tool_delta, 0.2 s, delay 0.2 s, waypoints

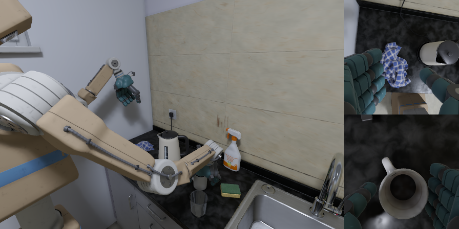R 138 649 752, -12 91 40, 97 1 25, 101, tips 0 -64 181, 43 63 183, 14 63 183, -14 63 183, -43 63 183. L -278 285 1112, 32 93 20, 78 -14 -61, 70, tips 0 49 180, 43 -46 183, 14 -46 183, -14 -46 183, -43 -46 183. Camera 1515, -1 34 94, 100 3 0

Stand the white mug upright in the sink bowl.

R501500502500500500480t500509500i500487500m500487500r500487500l500487500 L500500500500498500501t500500500i500499500m500499500r500499500l500499500
